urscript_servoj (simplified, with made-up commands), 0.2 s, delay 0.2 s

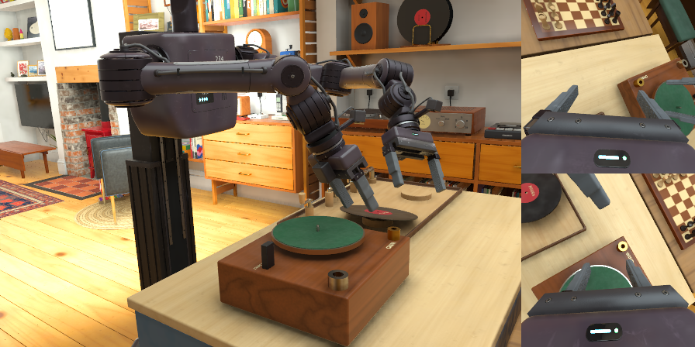R joints 89 43 -90 85 -61 0 -114, 631 -152 921, 34 32 -89, 88 -45 17, 66. L joints 79 20 -75 62 -55 -7 -81, 703 -3 930, 42 -47 -78, -48 -84 25, 110. Torso joints 686. Base. Camera 983 -953 1202, -57 78 -24, 81 58 -5
right: servoj([1.5467, 0.7510, -1.5734, 1.4765, -1.0639, -0.0004, -1.9915])
right: rq_move(103)
left: servoj([1.3716, 0.3461, -1.3123, 1.0859, -0.9636, -0.1262, -1.4136])
left: rq_move(0)
set_torso([0.686])
set_base([0.000, 0.000, 0.0000])

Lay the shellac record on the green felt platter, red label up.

right: servoj([1.5474, 0.7525, -1.5726, 1.4820, -1.0644, -0.0032, -1.9883])
left: servoj([1.3709, 0.3503, -1.3109, 1.0926, -0.9640, -0.1279, -1.4118])
set_base([0.007, -0.025, 0.0774])
